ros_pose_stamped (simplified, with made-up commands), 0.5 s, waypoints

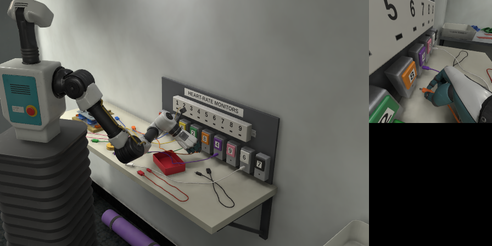R 375 -588 916, 44 -32 -84, -59 -81 0, 0, tips 16 36 124, 16 56 126, 6 45 63, -10 43 55, -22 42 51. Base. Camera -1326 -927 1829, 89 21 -41, 24 -97 1
pose: {position: {x: 0.3748, y: -0.5878, z: 0.9157}, orientation: {x: 0.911, y: -0.298, z: 0.271, w: 0.089}}
gripper: {position: 0.0000}
thumb: {thumb_x: 0.0157, thumb_y: 0.0363, thumb_z: 0.1244}
index: {index_x: 0.0160, index_y: 0.0562, index_z: 0.1256}
middle: {middle_x: 0.0063, middle_y: 0.0449, middle_z: 0.0626}
ring: {ring_x: -0.0102, ring_y: 0.0427, ring_z: 0.0554}
little: {little_x: -0.0222, little_y: 0.0418, little_z: 0.0506}
base: {forward: 0.0000, left: 0.0000, turn_left: 0.000}

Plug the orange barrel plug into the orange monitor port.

pose: {position: {x: 0.3877, y: -0.5959, z: 0.9154}, orientation: {x: 0.894, y: -0.331, z: 0.283, w: 0.103}}
thumb: {thumb_x: 0.0183, thumb_y: 0.0678, thumb_z: 0.1094}
index: {index_x: 0.0230, index_y: 0.0243, index_z: 0.1077}
middle: {middle_x: 0.0063, middle_y: 0.0450, middle_z: 0.0626}
ring: {ring_x: -0.0096, ring_y: 0.0414, ring_z: 0.0567}
little: {little_x: -0.0216, little_y: 0.0417, little_z: 0.0509}
base: {forward: 0.0000, left: 0.0006, turn_left: 0.000}
